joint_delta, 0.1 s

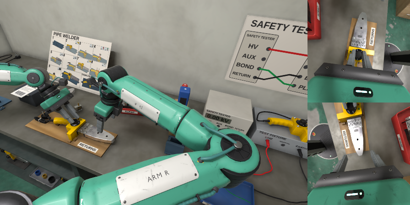R joints 105 73 -95 126 -77 82 -16, 459 -301 126, 9 22 -97, 93 -36 0, 74. L joints 97 14 -101 92 121 -52 136, 519 -144 79, -21 -55 -81, -93 36 0, 21. Torso joints 520. Camera -12 -457 599, 79 -3 -62, 0 -100 6

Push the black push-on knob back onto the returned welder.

R500500500500500500500500 L500500500499500499499523
